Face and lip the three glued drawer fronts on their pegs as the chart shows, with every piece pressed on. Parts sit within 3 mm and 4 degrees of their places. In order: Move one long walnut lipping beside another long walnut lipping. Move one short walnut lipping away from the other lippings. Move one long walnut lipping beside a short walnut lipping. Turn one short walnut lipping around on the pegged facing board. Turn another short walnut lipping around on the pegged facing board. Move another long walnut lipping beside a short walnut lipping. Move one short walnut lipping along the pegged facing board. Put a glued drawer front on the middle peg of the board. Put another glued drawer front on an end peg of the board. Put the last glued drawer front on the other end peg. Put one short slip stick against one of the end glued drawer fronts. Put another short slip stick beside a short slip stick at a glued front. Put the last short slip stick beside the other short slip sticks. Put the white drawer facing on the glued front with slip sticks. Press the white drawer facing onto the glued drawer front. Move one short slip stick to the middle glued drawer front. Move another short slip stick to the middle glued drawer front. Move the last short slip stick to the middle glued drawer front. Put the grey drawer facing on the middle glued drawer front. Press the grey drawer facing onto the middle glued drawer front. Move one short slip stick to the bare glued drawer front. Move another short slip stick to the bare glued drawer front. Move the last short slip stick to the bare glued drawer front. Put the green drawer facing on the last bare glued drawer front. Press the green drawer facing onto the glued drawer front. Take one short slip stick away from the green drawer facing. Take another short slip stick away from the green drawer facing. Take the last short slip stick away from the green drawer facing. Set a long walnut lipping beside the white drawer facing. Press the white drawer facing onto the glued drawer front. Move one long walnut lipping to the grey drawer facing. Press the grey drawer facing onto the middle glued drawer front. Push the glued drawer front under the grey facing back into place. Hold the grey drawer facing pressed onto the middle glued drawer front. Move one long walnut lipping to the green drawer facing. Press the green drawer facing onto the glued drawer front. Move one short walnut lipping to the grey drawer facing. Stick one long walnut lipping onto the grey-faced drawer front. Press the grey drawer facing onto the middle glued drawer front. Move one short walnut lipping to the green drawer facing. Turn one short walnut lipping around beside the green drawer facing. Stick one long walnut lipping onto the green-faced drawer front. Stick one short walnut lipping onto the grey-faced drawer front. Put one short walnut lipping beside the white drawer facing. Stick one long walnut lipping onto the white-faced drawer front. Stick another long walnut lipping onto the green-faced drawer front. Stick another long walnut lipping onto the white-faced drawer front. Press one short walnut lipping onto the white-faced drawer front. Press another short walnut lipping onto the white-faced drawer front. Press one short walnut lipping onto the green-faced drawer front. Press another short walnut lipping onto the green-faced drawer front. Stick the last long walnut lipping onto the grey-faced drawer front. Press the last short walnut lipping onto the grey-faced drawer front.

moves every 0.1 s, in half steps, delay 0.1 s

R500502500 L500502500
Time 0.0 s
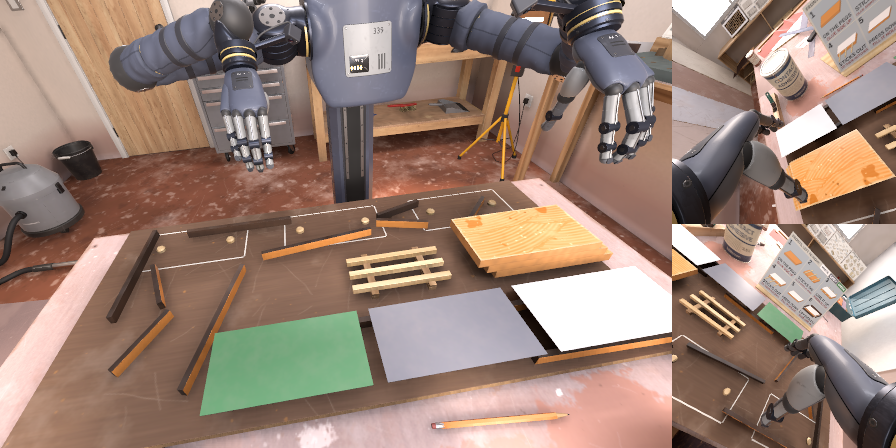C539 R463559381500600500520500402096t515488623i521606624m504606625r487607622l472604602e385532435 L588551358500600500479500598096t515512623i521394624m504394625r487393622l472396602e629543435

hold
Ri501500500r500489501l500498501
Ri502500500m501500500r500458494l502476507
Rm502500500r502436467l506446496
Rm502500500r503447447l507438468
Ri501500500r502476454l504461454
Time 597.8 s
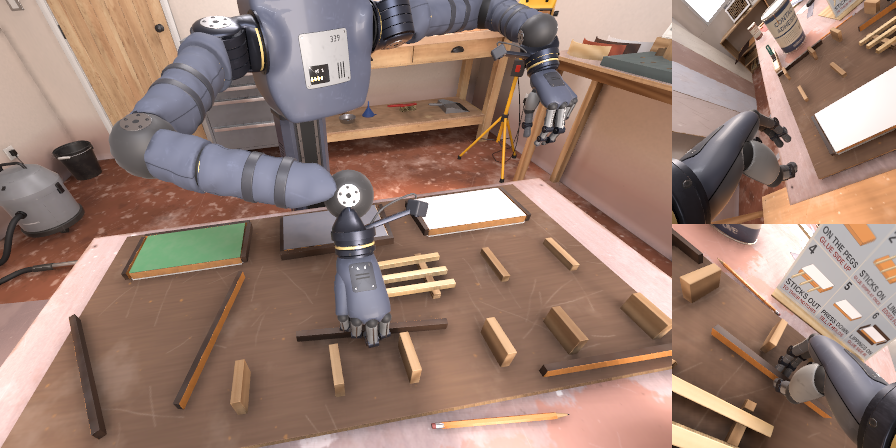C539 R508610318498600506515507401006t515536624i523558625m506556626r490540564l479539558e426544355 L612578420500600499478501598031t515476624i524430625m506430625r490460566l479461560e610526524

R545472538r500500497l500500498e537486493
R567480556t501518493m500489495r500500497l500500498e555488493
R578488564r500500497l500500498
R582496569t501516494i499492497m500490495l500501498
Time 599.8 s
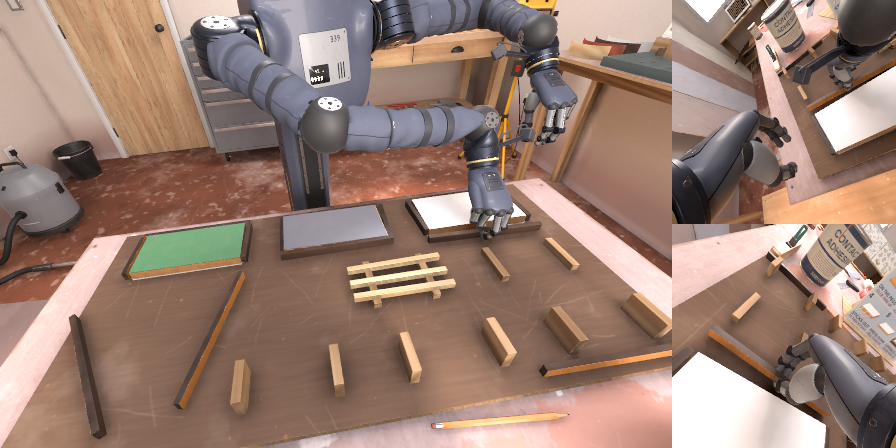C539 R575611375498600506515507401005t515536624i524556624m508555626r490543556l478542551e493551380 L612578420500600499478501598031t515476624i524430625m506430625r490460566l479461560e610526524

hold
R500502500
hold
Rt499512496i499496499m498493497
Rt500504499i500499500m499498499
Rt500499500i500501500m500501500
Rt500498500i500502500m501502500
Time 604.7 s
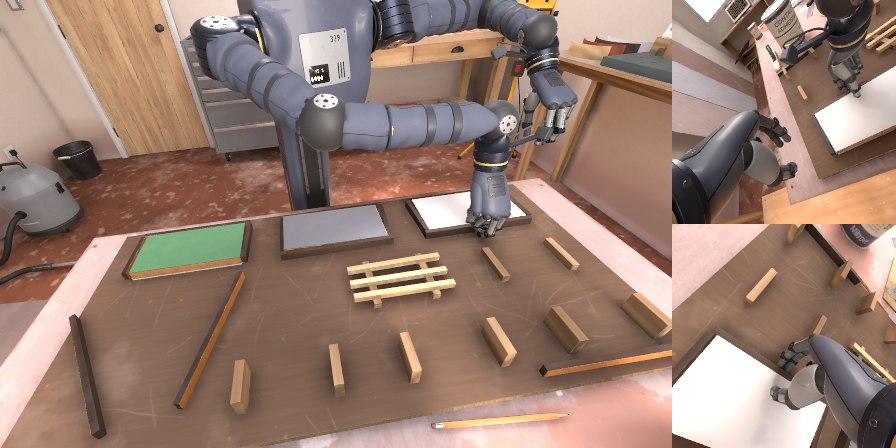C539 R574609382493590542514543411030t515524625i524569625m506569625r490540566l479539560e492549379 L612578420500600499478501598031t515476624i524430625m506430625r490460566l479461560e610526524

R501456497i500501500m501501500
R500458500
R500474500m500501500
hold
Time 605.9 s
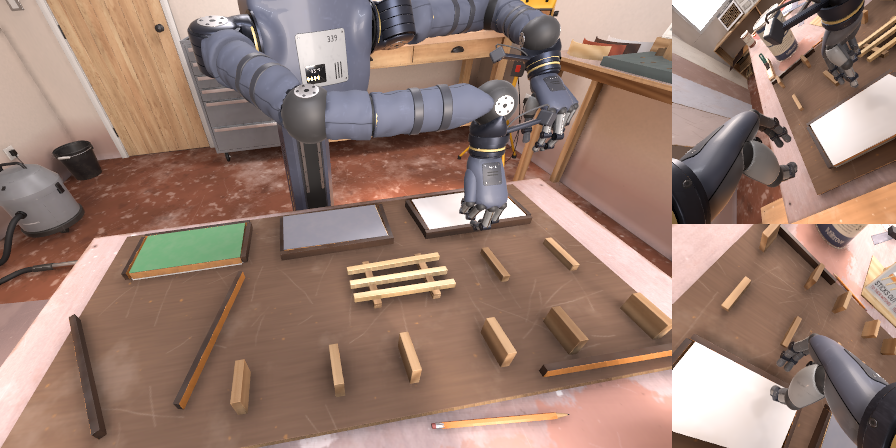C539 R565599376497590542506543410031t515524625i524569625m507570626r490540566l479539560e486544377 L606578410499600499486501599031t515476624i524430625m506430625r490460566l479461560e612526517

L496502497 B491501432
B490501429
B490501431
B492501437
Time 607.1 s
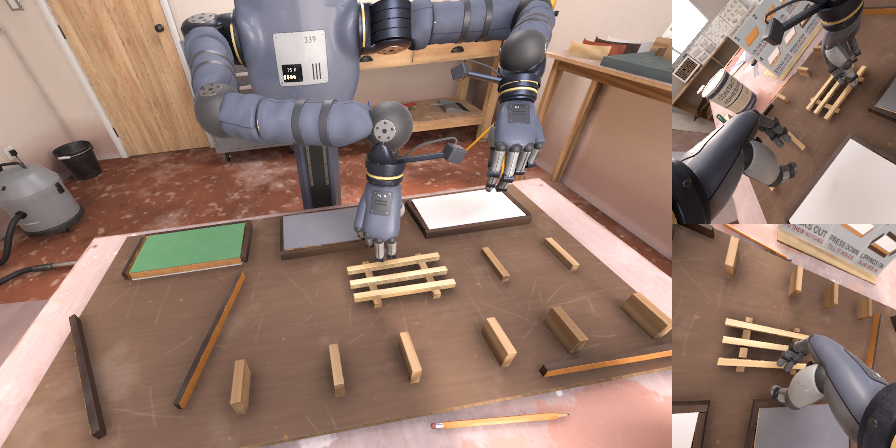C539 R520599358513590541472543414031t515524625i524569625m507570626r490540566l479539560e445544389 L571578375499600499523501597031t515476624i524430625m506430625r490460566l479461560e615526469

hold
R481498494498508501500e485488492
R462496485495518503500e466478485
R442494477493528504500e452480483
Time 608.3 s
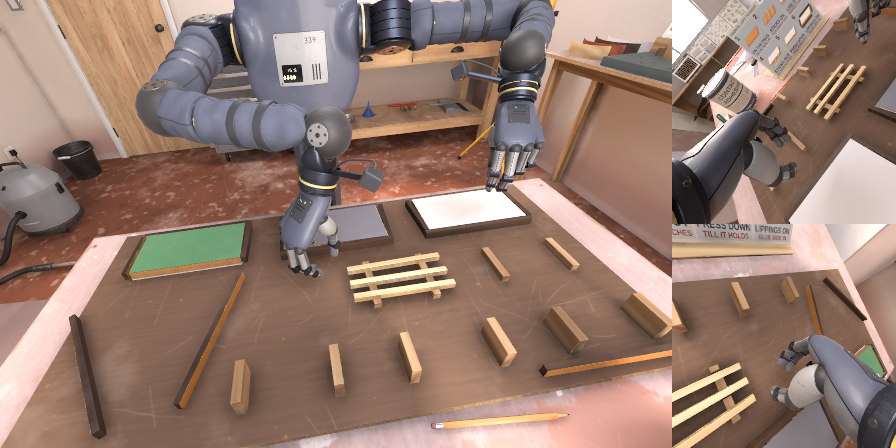C539 R486596343522596518425528440031t515524625i524569625m507570626r490540566l479539560e423540384 L571578375499600499523501597031t515476624i524430625m506430625r490460566l479461560e615526470

R427504469495536509500
R427506469495536509500
R427508469495536509500e479490499
R427510469496538511500e485494501
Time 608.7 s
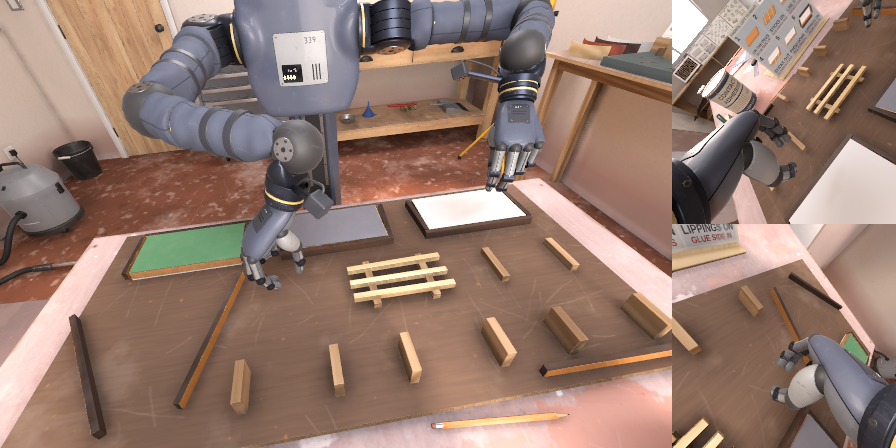C539 R470597335520598509410521462031t515524625i524569625m507570626r490540566l479539560e417541384 L571578375499600499523501597031t515476624i524430625m506430625r490460566l479461560e615526470

R429510468496538511500e493496499
R429514468498536510500
R429516468498536510500
R428518471500536509500
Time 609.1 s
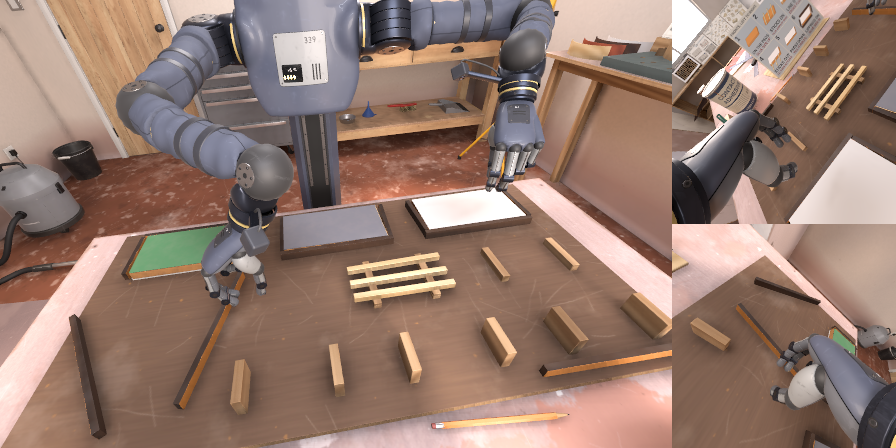C539 R454599328514599502402514488031t515524625i524569625m507570626r490540566l479539560e414540384 L571578375499600499523501597031t515476624i524430625m506430625r490460566l479461560e615526470

R432518471500534509500
R451526477500526509500
R472532487501516506500
R488524495499506503500
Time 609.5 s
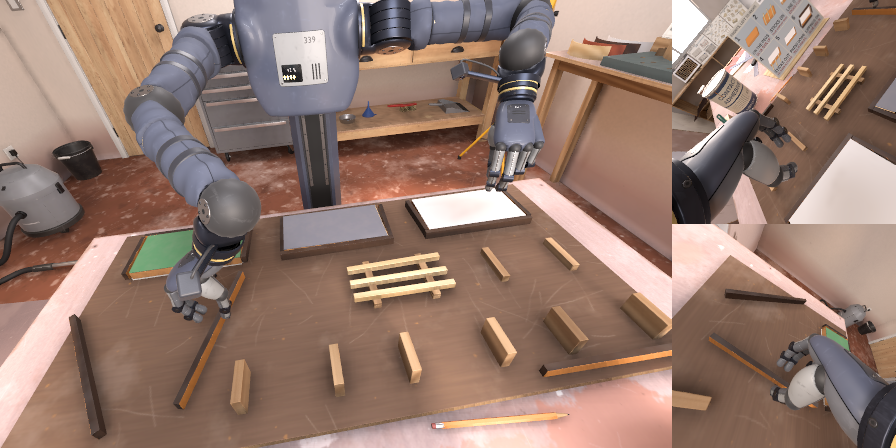C539 R441604323508600500401508510031t515524625i524569625m507570626r490540566l479539560e416542385 L570578375500600499523501597031t515476624i524430625m506430625r490460566l479461560e615526470

R496512497
hold
hold
hold
R500512500t500506500i500496500m500495500
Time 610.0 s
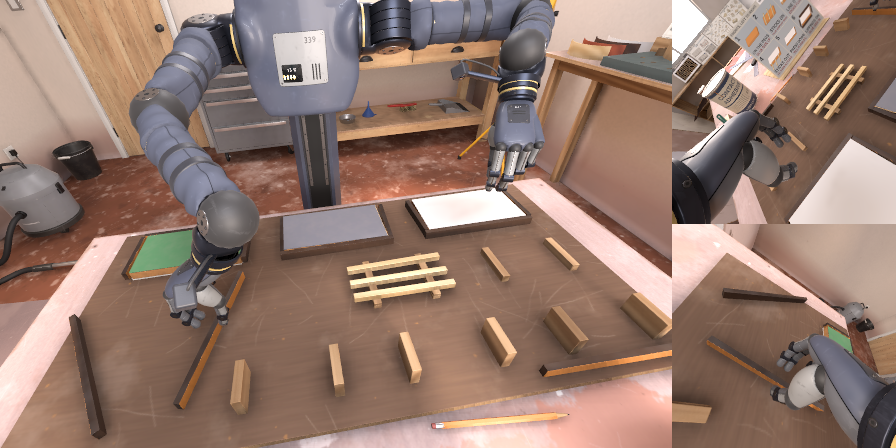C539 R440606322507600499401507512031t515524625i524569625m507570626r490540566l479539560e418543385 L570578375499600499523501597031t515476624i524430625m506430625r490460566l479461560e615526470

R501522502500502500500
R501526502t500506500i500495500m500494500
R502524499t500506500i500495500m500494500
R500516500t500505500i500495500m500494500
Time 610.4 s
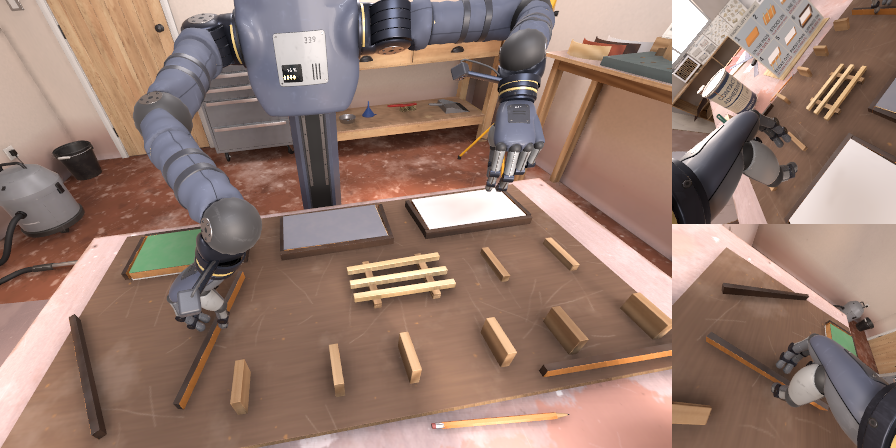C539 R440609322507600499401507513021t515529625i524565625m507565626r490540566l479539560e419545385 L570578375499600499523501597031t515476624i524430625m506430625r490460566l479461560e615526470

Rt500505500i500495500m500494500
Rt500505500i500495500m500495500
Ri500495500
Rt500508497i499498499m499496498r500500499l500500499
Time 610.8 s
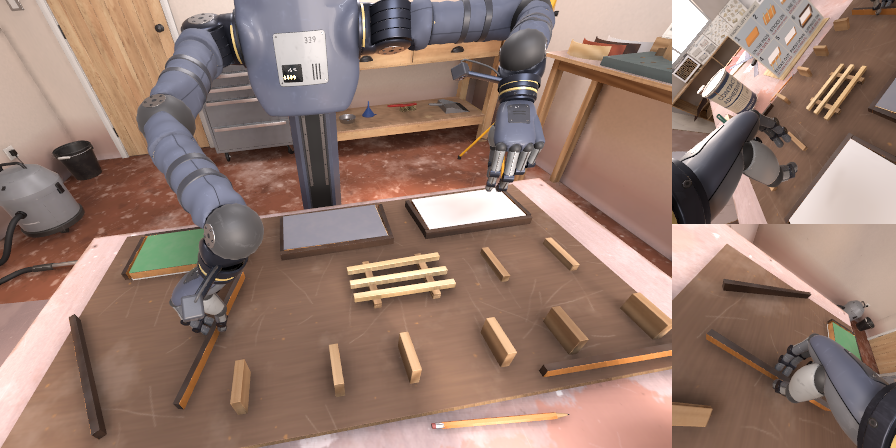C539 R440611322507600499401507513009t516535625i524559625m507558626r490540566l479539560e420546385 L571578375499600499523501597031t515476624i524430625m506430625r490460566l479461560e615526470

Rt501515494i499495498m499493496r500500497l500500497
Rl501500497
R500500500t501512496m500494497r500500497
R500486500t501515495i499493497m500492496r500500497l501501497
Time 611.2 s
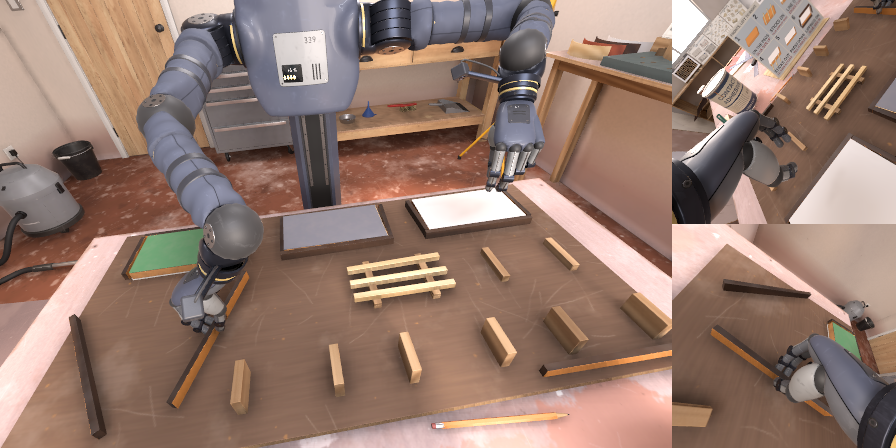C539 R440611322507600499401507513006t516538624i524559625m506557625r490540564l479539557e419546385 L571578375499600499523501597031t515476624i524430625m506430625r490460566l479461560e615526470

R498474501500496500500t501516494i498492497m500491496
R494478505500488500500t501517494i498491497m499490496r500500497
R488488512500478500500r500500497l500500498e447484501
R484492517500468500500
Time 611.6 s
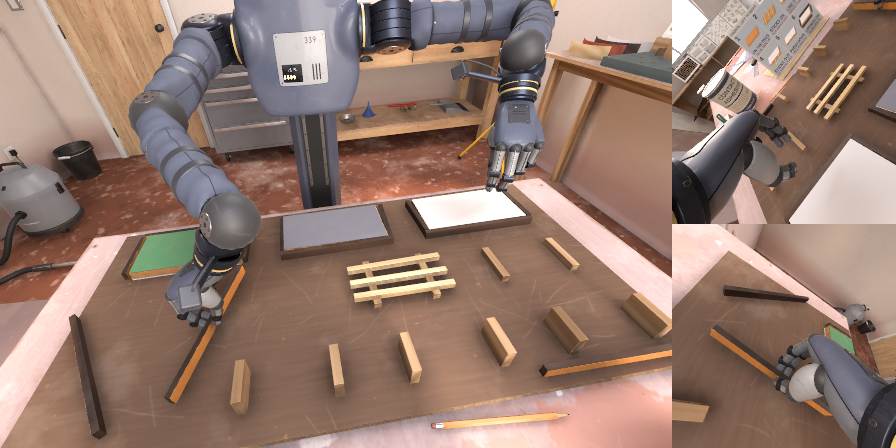C539 R440607323507600499401507509005t516538624i523558625m507557625r490540561l479540555e416544385 L571578375499600499523501597031t515476624i524430625m506430625r490460566l479461560e615526470

R481492520500464500500t501516494i499492497m500492496r500501497l500500498
R481492520500462500500t500515495i499493497l500501498
R481490520502462499500t500514495m500493496
R481492520502462499500t500513496i499494498r499501499
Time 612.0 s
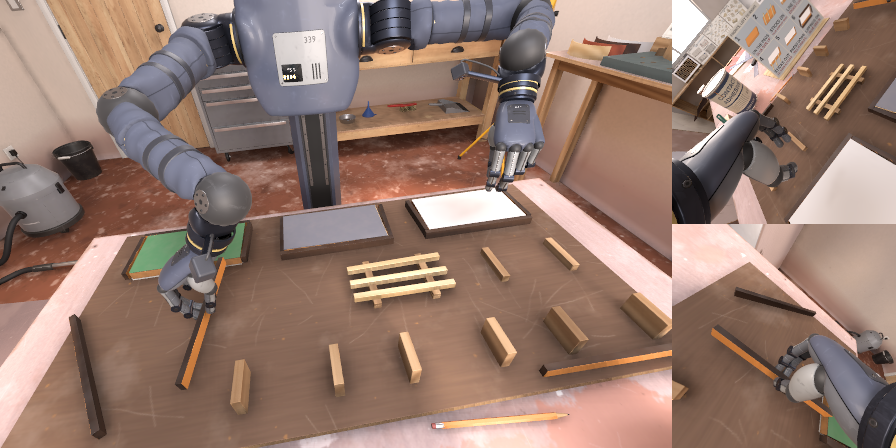C539 R436605327507600501402507483005t516537624i523558625m507557625r491541558l479540552e401542387 L570578375499600499523501597031t515476624i524430625m506430625r490460566l479461560e615526470

R481494520500464500500l500501499
R481496520500464500500t500514495r499501499e444484518
R481498520500462500500e445482520
R481500520500462500500e448484521
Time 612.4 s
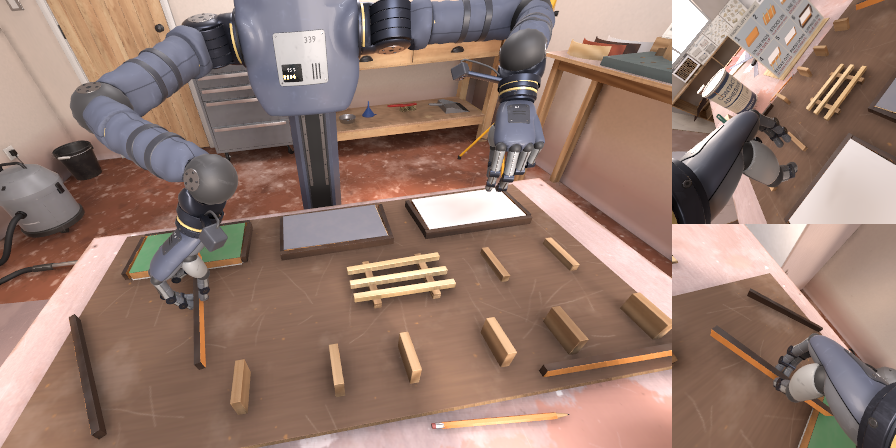C539 R432603332506600503411507456006t516537624i523558625m507557625r490541557l478541551e389540390 L570578375499600500523501597031t515476624i524430625m506430625r490460566l479461560e615526470

R481502520500462500500t500513496m499493497r500502499e452484521
R483502520502462499500e451490526
R481502520502464499500e451490528
R481502520500464500500t500512496
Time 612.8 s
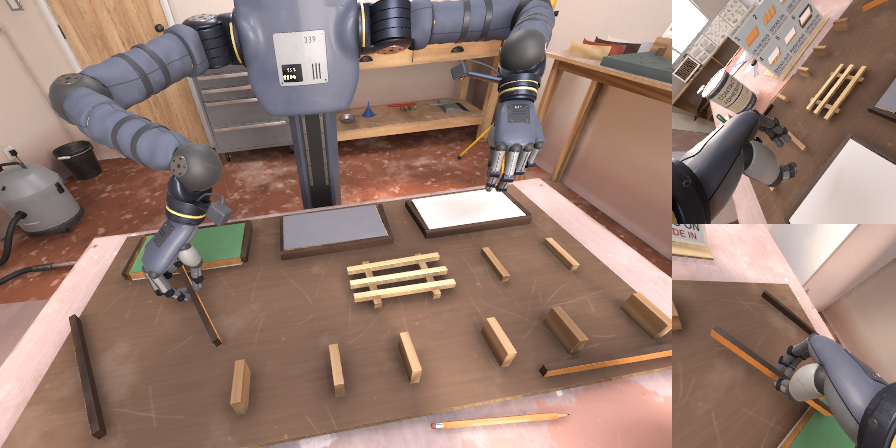C539 R428603336505600505427507432006t515537624i523558625m506557625r490543556l478541551e378537395 L570578375499600499523501597031t515476624i524430625m506430625r490460566l479461560e615526470

R481502520500462500500i500494498
R481504520500462500500t500511496
R481506520500462500500i499495498m500494497
R481506520500462500500t500510496i499495498
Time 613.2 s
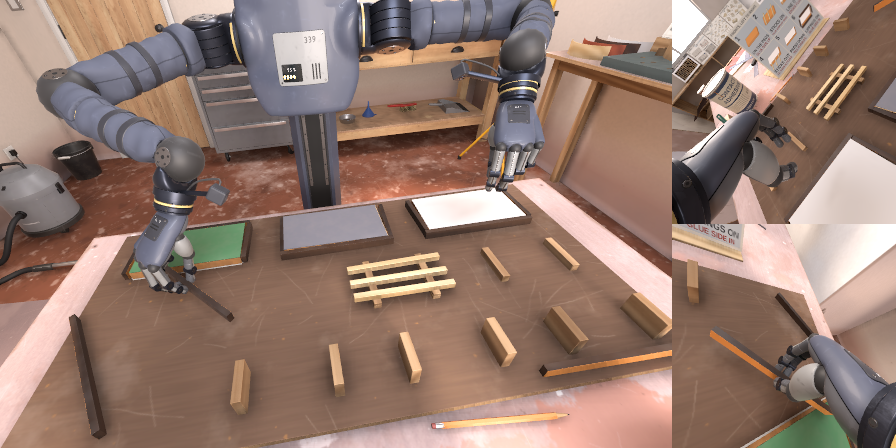C539 R423603341503600506449507414006t515537624i524558625m506557625r490543556l478541551e368536402 L570578375499600499523501597031t515476624i524430625m506430625r490460566l479461560e615526470

R482508522500464500500
R484510521499464498500t500512496m499493497
R483512520499462498500t500515495i499493498m499492497e465488537
R481512520500462500500t501517494m499491496
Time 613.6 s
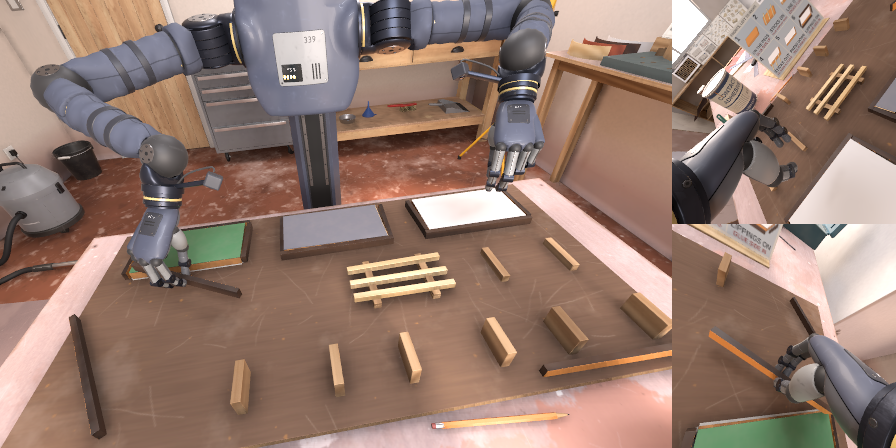C539 R419604346501600507479507402006t515537624i524558625m506557625r490543556l478541551e357534412 L570578375499600499523501597031t515476624i524430625m506430625r490460566l479461560e615526470

R481512520500464500500i499492497
R483512520502466499500
R486514516502470499500t501515495i498493498
R490522512500480500500
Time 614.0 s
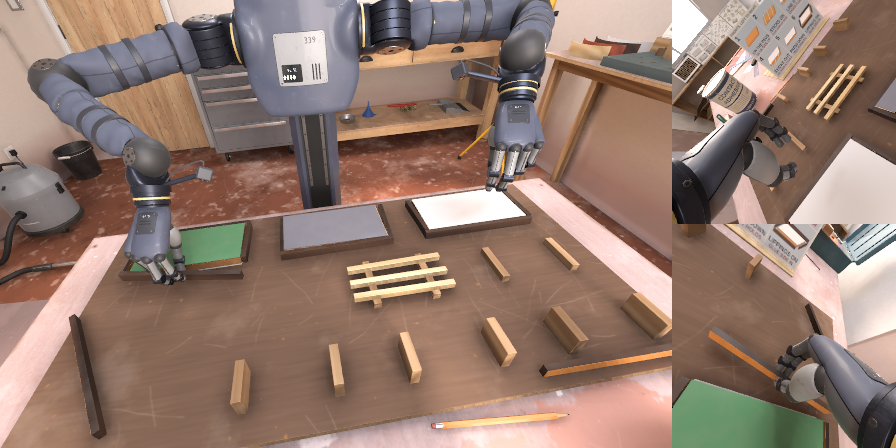C539 R415606350499600507503507400005t515537624i524557625m506557625r490543556l478541551e353534418 L570578375499600499523501597031t515476624i524430625m506430625r490460566l479461560e615526470

R495530507500488500500t500514495m500492496
R496522502i499494497
R500510500t500512496m500493497
Ri500495498
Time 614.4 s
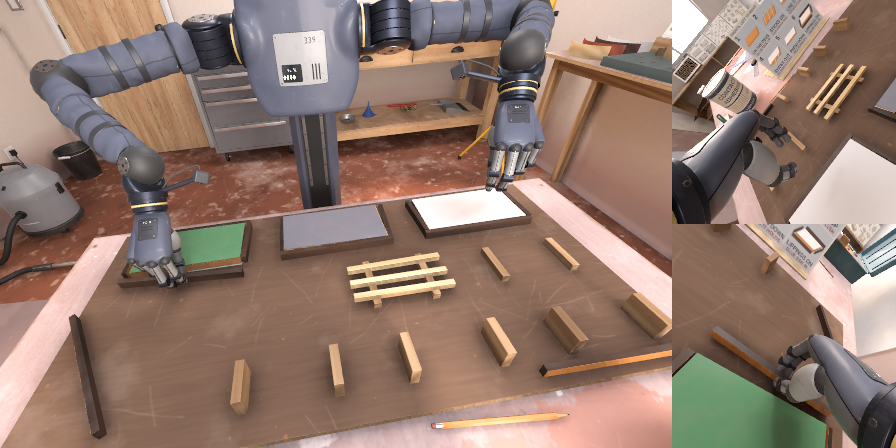C539 R413611351499600507514507401005t515537624i523558625m506557625r490543556l478541551e351535420 L570578375499600499523501597031t515476624i524430625m506430625r490460566l479461560e615526470

hold
Rt500514495i499494498m500492496
hold
Rt500510496i499495498m500494497
Rt500503499i500498499m499498499
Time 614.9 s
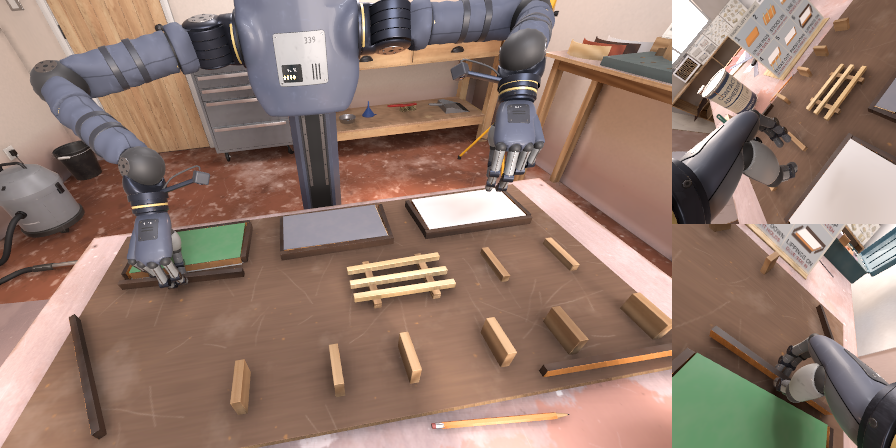C539 R414611352499600507514507401006t515537624i523558625m507557625r490543556l478541551e351535420 L570578375499600499523501597031t515476624i524430625m506430625r490460566l479461560e615526470

Rt500499500i500501500m499501500
Rt500498500i500503500m499502500
Rt500497500i500504500m500504500
Rt500496500i500505500m500504500
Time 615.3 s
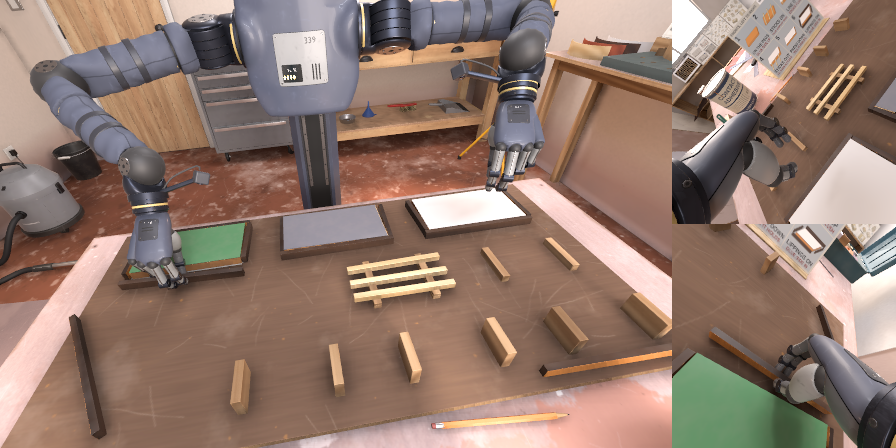C539 R414611352499600507514507401009t515535624i523559625m506558626r490543556l478541551e351535420 L570578375499600499523501597031t515476624i524430625m506430625r490460566l479461560e615526470

Rt500489500i500510501m500511500r500498504l500500503
Ri500507501l500499503
Rt500493500i500505500r500498507l501498506
Rl500499503
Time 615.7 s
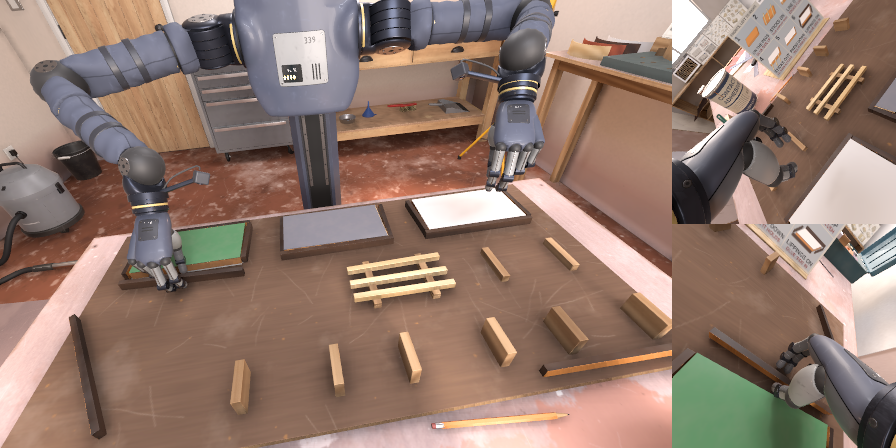C539 R414611352499600507514507401027t515526624i523568625m506568625r490542558l478541553e351535420 L570578375499600499523501597031t515476624i524430625m506430625r490460566l479461560e615526470

R500502500m501500500r500500503
Rt500497500r500500502l500500502
R500502500r500500502
R501502493503500501500r500500502
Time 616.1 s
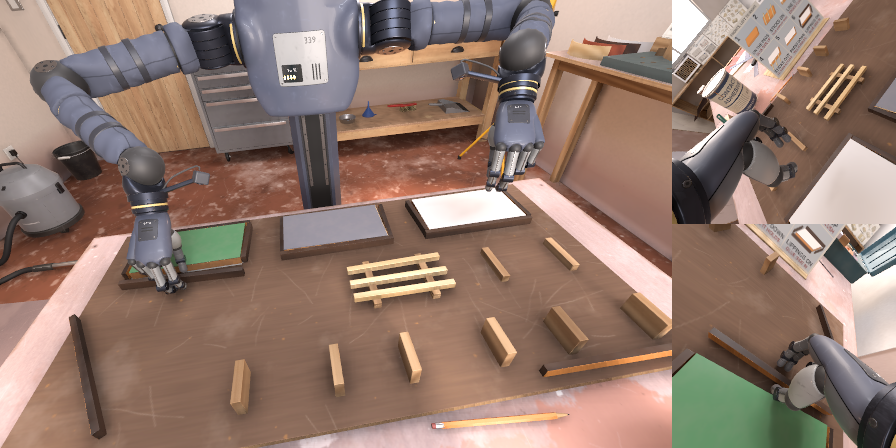C539 R414611351499600507514507401029t515525624i523569625m507570625r490541563l478540557e351535420 L570578375499600499523501597031t515476624i524430625m506430625r490460566l479461560e615526470

R501500488504500500500t500496501r500500502l501500502
R502498490510500502500t500499501
R502496495514500502500r500499501
R500496496517500503500t500502500
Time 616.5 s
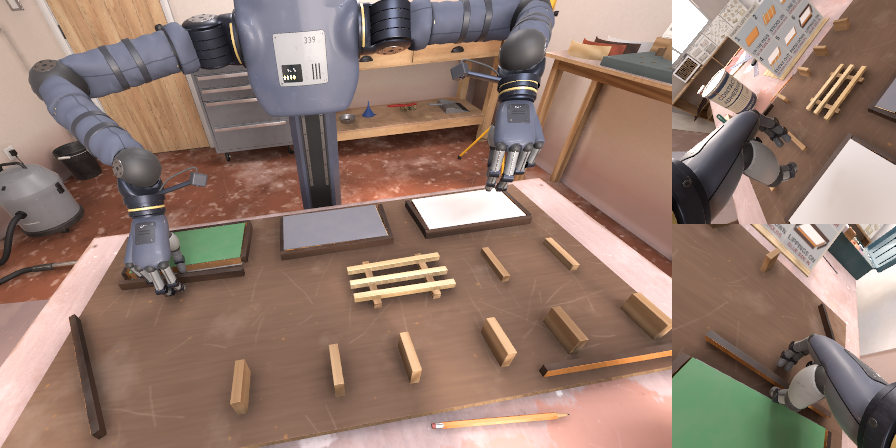C539 R414610350498599513514513402033t515522625i523569625m507570625r490541566l479540559e352534418 L570578375500600499523501597031t515476624i524430625m506430625r490460566l479461560e615526470

R501496497517500503500e513482480
R502498499517500503500l500499500
R502500499514500502500
R500502500512500501500
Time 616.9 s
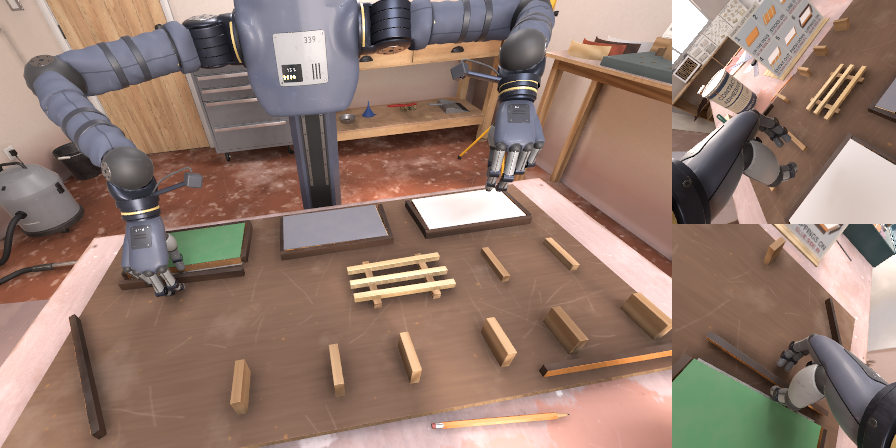C539 R414609350496597525513526404031t515524625i523569625m507570625r490540566l479539559e355532414 L570578375500600499523501597031t515476624i524430625m506430625r490460566l479461560e615526470

R498502501512500501500
R499504503512500503500
R500504500510500502500
R500504500510500502500
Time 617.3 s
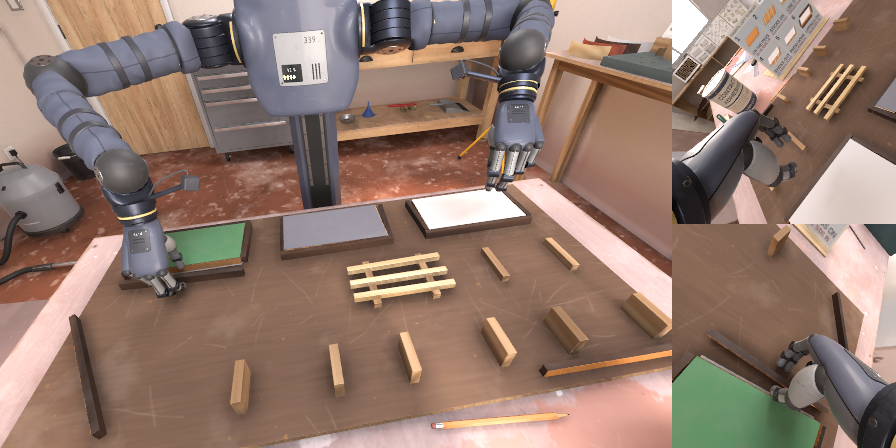C539 R414610351495594534513534407031t515524625i523569625m507570625r490540566l479539559e357531411 L570578375500600499523501597031t515476624i524430625m506430625r490460566l479461560e615526470

R501502502512500501500
R502502504512500501500
R498502505510500502500
R499502512
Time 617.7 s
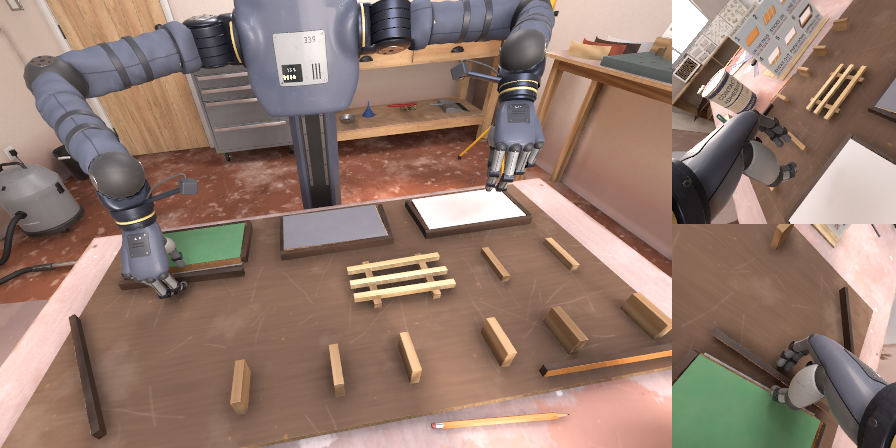C539 R414610351494591541513542410031t515524625i523569625m507570625r490540566l479539559e359531409 L570578375500600499523501597031t515476624i524430625m506430625r490460566l479461560e615526470

R499502516
R497504521
R498504523
R499504521
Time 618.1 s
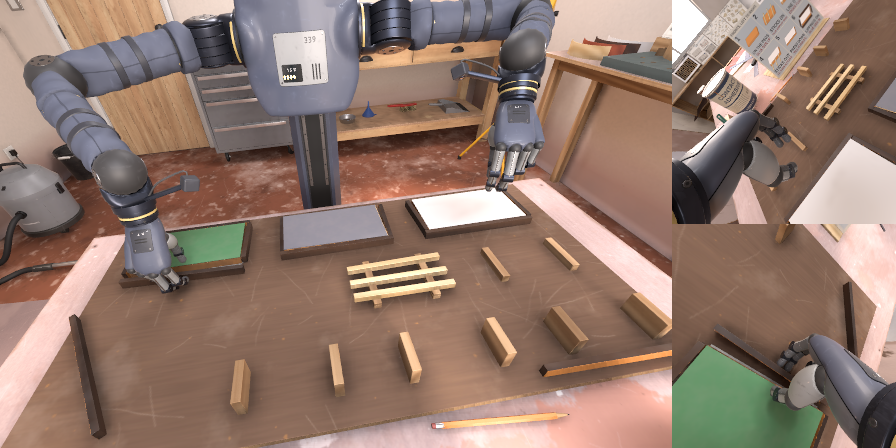C539 R413610356494590542512543410031t515524625i523569625m507570625r490540566l479539559e358531411 L570578375499600499523501597031t515476624i524430625m506430625r490460566l479461560e615526470

R498504519
R498504519
R498502514
R498502510
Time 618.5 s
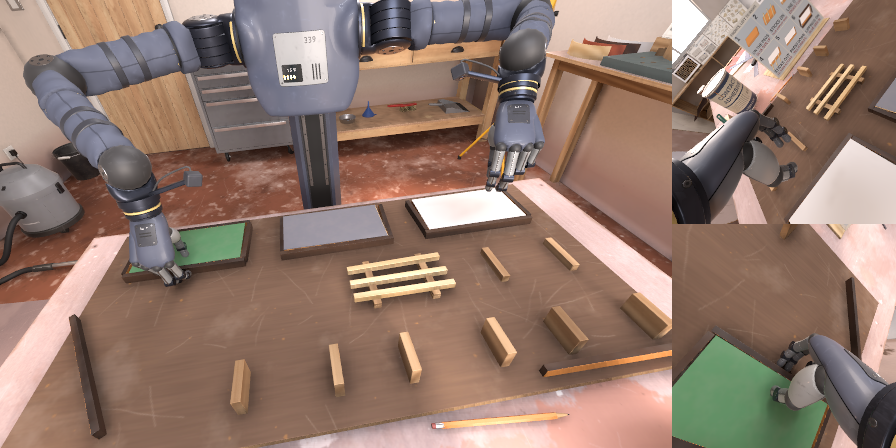C539 R413610359494590542512543410031t515524625i523570625m507570625r490540566l479539559e356531413 L570578375499600499523501597031t515476624i524430625m506430625r490460566l479461560e615526470

hold
hold
R501500493i500499500m499499499 L509506478498496501500
R503494483m499498499 L520510450498492501500
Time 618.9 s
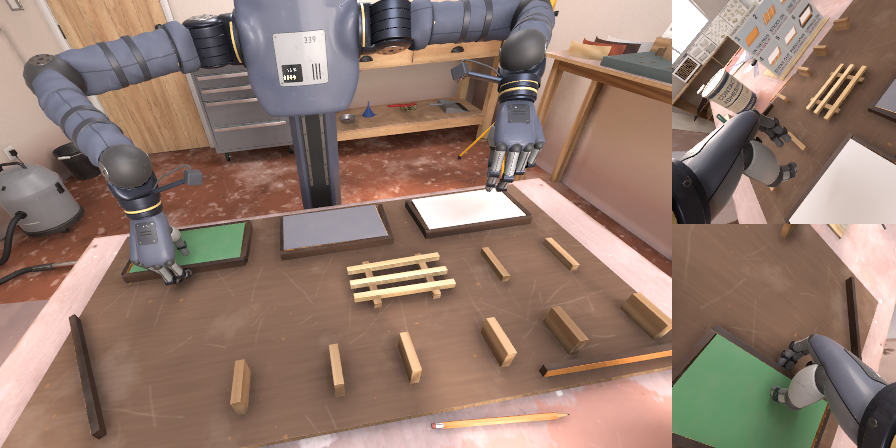C539 R412610360494591542512543410032t515524625i524571625m507571626r490540566l479539559e355531414 L571578375499600499523501597031t515476624i524430625m506430625r490460566l479461560e615526470

R504480485 L530516425496490500500
R501470493m500500501e501478497 L536520409496488500500
R502476499e498480501 L538524404494486501500
R500492500m500501500 L539526403494484501500e481476425
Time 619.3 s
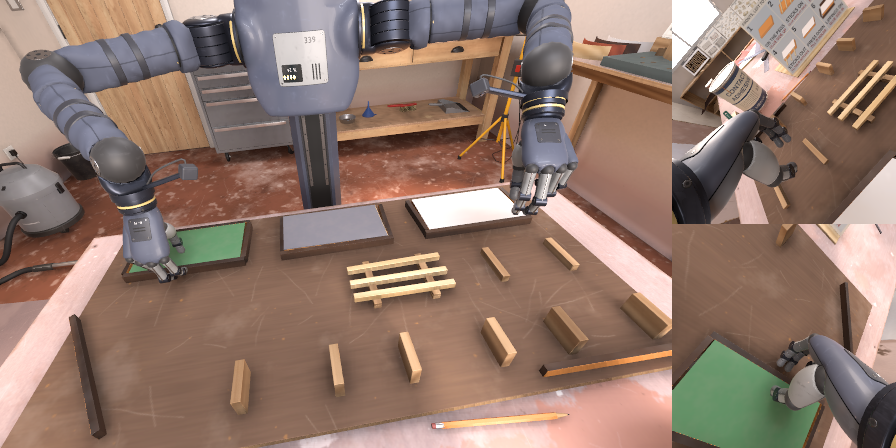C539 R413604358494590542512543410031t515524625i524570625m506570626r490540566l479539559e356528413 L578582355499600496513504599031t515476624i524430625m506430625r490460566l479461560e613521454

L540530405493484499500
L539530403493484499500
L538536404493486499500
L538538404493486499500
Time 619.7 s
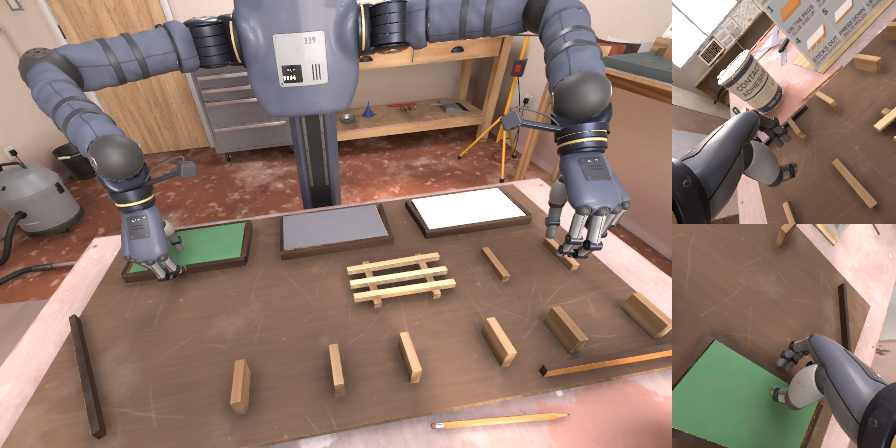C539 R413604358494590542512543410031t515524625i524570625m506570625r490540566l479539559e356528413 L587588334499600492502508600031t515476624i524430625m506430625r490460566l479461560e606519436

L539542406493486499500
L539544406493486499500e448526416
L538546410495486498500
L535546416495486498500
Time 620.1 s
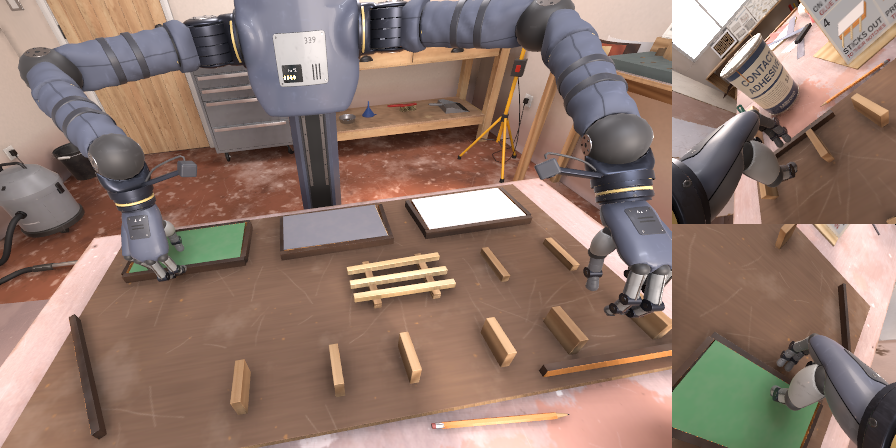C539 R413604358494590542512543410031t515524625i524570625m506570625r490540566l479539559e356528413 L594596316500599489493511599031t515476624i524430625m506430625r490460566l479461560e599523422

L525548441495490498500
L515544466495494498500
L508528485
L504514494
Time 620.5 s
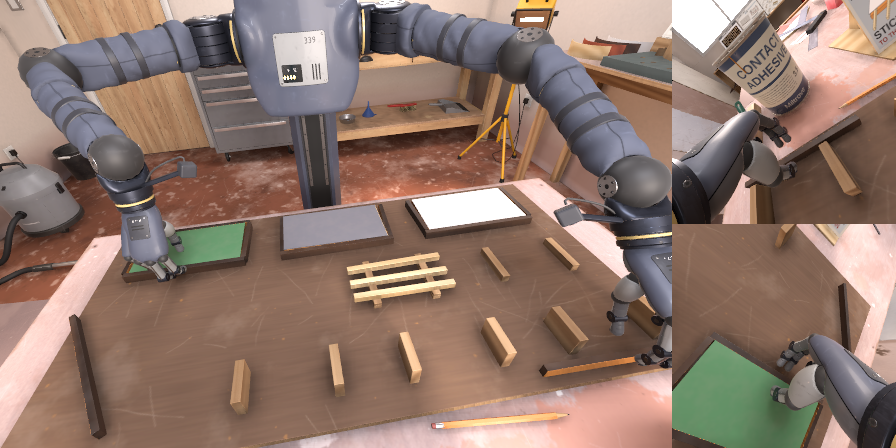C539 R413605358494590542512543410031t515524625i524570625m506570625r490540566l479539559e356528413 L598605305501599486487514598031t515476624i524430625m506430625r490460566l479461560e587534410

hold
hold
hold
R500492500 L504512498t500495500i500505500m500504500
R501482502 L505522497500502500500
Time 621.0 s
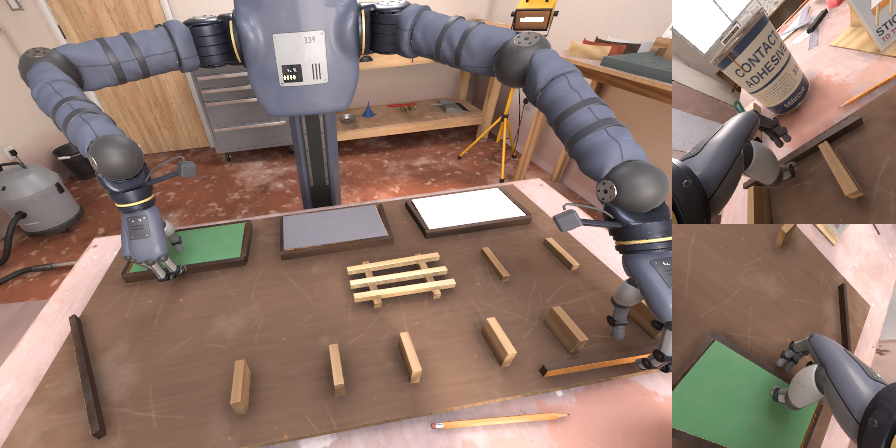C539 R413604358494590542512543410031t515524625i524570625m506570625r490540566l479539559e356528413 L599606305502599486487514598031t515476624i524430625m506430625r490460566l479461560e586536410

R500478500 L504528500i500505500m500504500
R500480500 L504526500t500496500i500505500m500504500
L502516499t500496500i500505500m500504500
R500498500 Lt500496500i500505500m500504500
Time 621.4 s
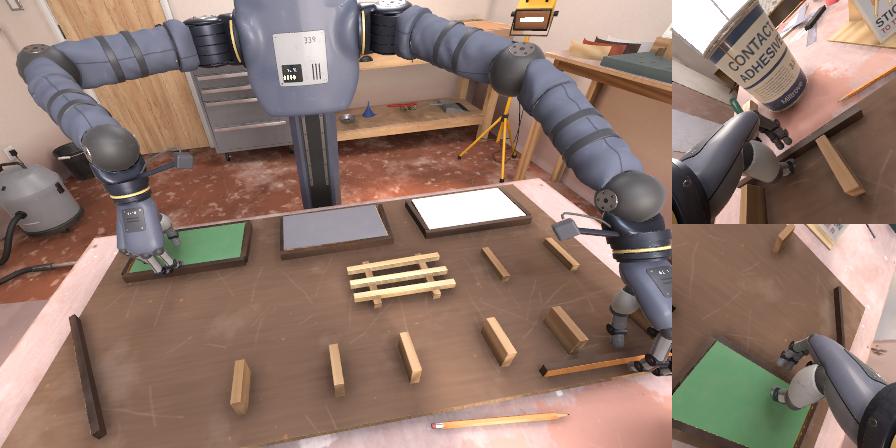C539 R413599358494590542512543410031t515524625i524570625m506570625r490540566l479539559e355527413 L600611304502599486488514598019t515471624i524437626m506436625r490460566l479461560e584541409

Lt500496500i500506500m500504500
Lt500496500i500505500m500504500
Lt500496500m500504500
Lm500502500
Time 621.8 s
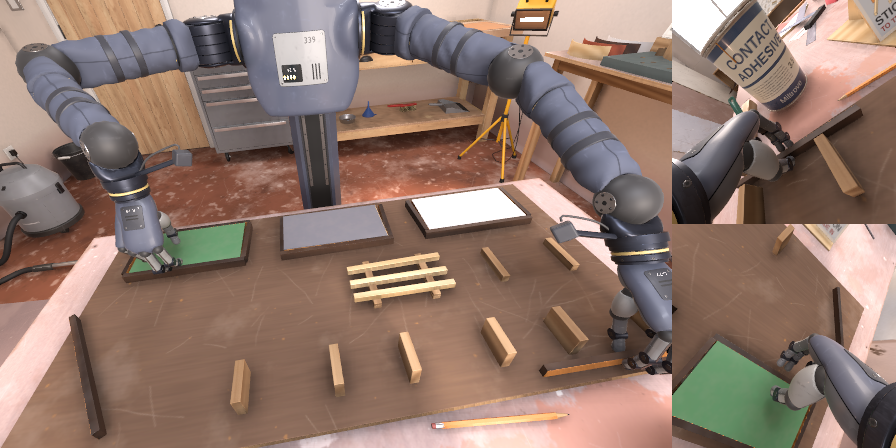C539 R413599358494590542512543410031t515524625i524570625m506570625r490540566l479539559e355527413 L599611304502599486488514598010t515467624i524442626m506440625r490460566l479461560e584541409

Lt501493498i499505498m500502499r500500499l500500499
L502500499t502486495i498509497m500505497r500500497l500500497
L502486499t502482493i498510496m500507496l501500497
L502468499r500500497
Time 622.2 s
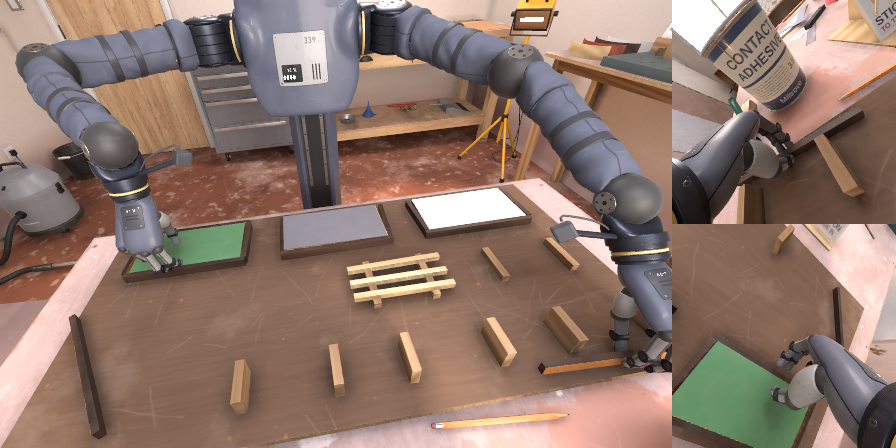C539 R413599358494590542512543410031t515524625i524570625m506570625r490540566l479539559e355527413 L599611304502599486488514598006t515464624i524444625m506442625r490460565l478461559e584541409

L500452500t502482493i498511496m500508497r500500497l501499498
L501444502l501500498e519454506
L500448500t502481493i498511496r500500497l500500498
L500460500t502482493r500500497l500500498
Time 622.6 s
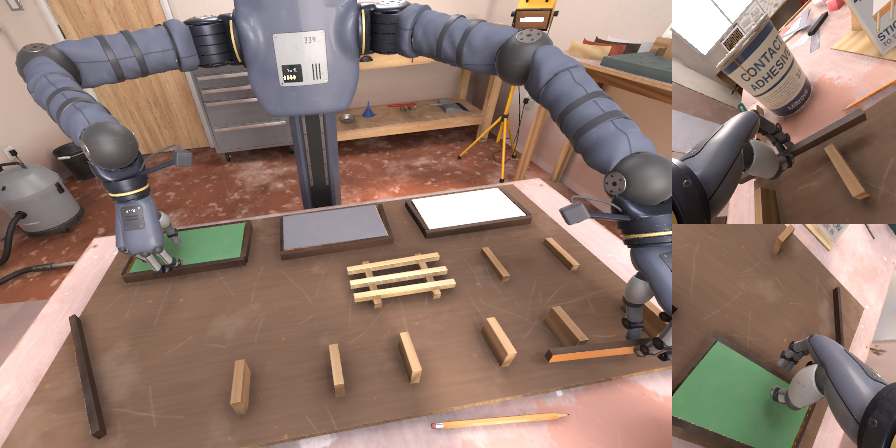C539 R413599358494590542512543410031t515524625i524570625m506570625r490540566l479539559e355527413 L599599304502599486488514598005t515463624i524444625m507443625r490460561l479460555e588532411

L500480500t502483494i498510496l500500498
L500494500t502484495m499507497r500499497l500499498
Lt502485495i498509497m499506497l500499498
L502502499t502486495i498508497
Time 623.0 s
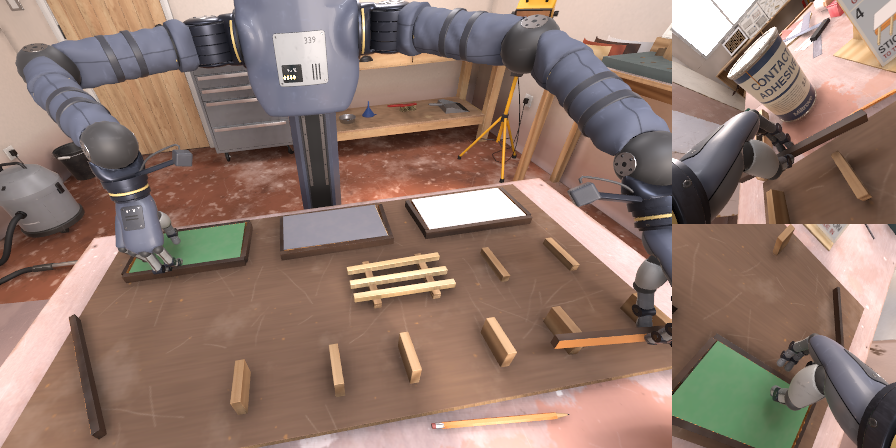C539 R413599358494590542512543410031t515524625i524570625m506570625r490540566l479539559e355527413 L599595304502599486488514598005t515464624i524445625m507443625r490460558l479460553e589530411

Li498507497r499499499l500499499
Lt502487496m499505498l500499499
Lt502488496i499507498m500504498r500499499 B499500498
Lt502487496m500505498r500498499 B492500488
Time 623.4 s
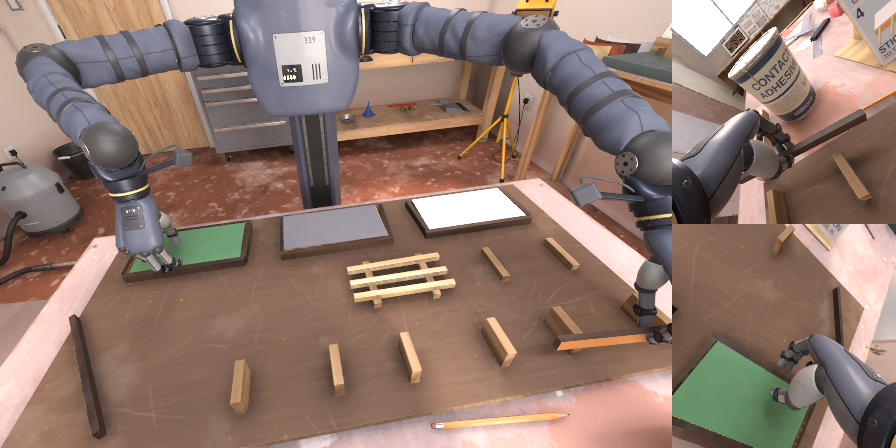C539 R413599358494590542512543410031t515524625i524570625m506570625r490540566l479539559e355527413 L600595304502599486488514598005t515464624i523444625m506443624r490459557l478459551e589530411

Lt503486495i499508497 B479501471
L495496503 B468501456
R495498512 Lt502488496i498507497m499505498 B463502450
L498492505499500498500 B467501455
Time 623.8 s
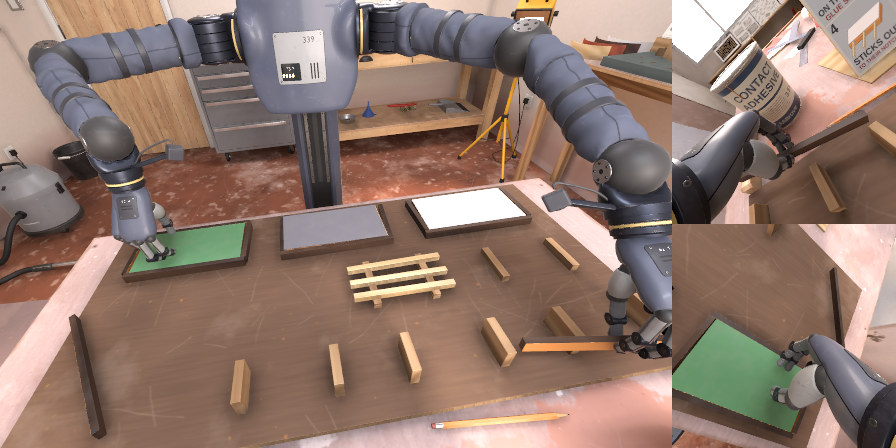C539 R403600370497590543505543410031t515524625i524570625m506570625r490540566l479539559e350527430 L585596302500599486495514599005t515464624i524445625m507443625r490457556l478458551e582530411

B479501471
R506506490 Lt502487496 B492500492
R512506483 L514520487 B498500511
B497500528
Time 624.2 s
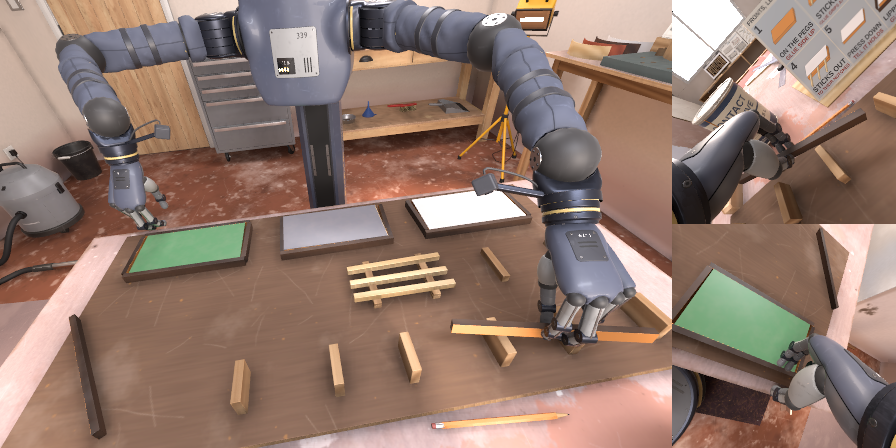C539 R391599389502591542497542409031t515524625i524570625m506570625r490540566l479539559e346527452 L566593305501599485505515599005t515464624i524444625m506443625r490457556l478458551e575530411

R507500496 L511508499 B495500543
R499498507500498500500 B493500555
R495500507 L497490508 B492500563
B491500569
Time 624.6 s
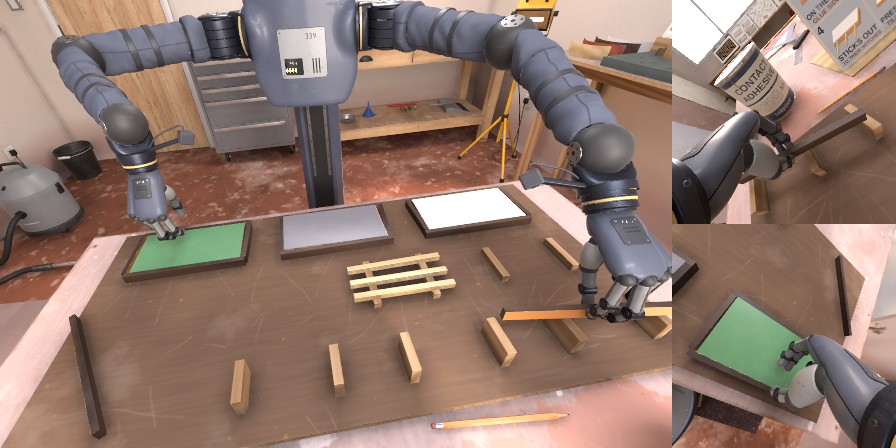C539 R408599380496590543508543410031t515524625i524570625m506570625r490540566l479539559e353527439 L591596318501599486493514599005t515464624i524444625m506443625r490457556l478458551e586530425

R505504496 L505508497 B491500572
B491499571
B491500567
B492500558
